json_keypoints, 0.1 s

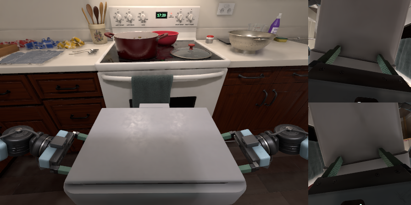R 517 -226 763, -1 93 -36, -100 -1 0, 110. L 515 223 762, 1 -93 -37, 100 1 0, 110. Base. Head 0 35. Camera 246 0 1174, 81 0 -58, 0 -100 0
{"right": {"points": [518.2, -338.2, 806.8, 582.3, -226.0, 762.8, 452.3, -226.9, 763.3]}, "left": {"points": [513.8, 334.5, 806.3, 579.6, 223.4, 762.0, 449.6, 222.5, 761.9]}, "base": [0.0, 0.0, 0.000], "head": [0.000, 0.619]}

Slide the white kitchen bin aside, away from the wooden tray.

{"right": {"points": [516.7, -325.8, 806.0, 580.7, -213.2, 763.0, 450.7, -214.1, 763.6]}, "left": {"points": [512.3, 317.7, 805.7, 577.6, 205.8, 762.7, 447.6, 205.6, 762.7]}, "base": [0.0, -1.5, 0.000]}
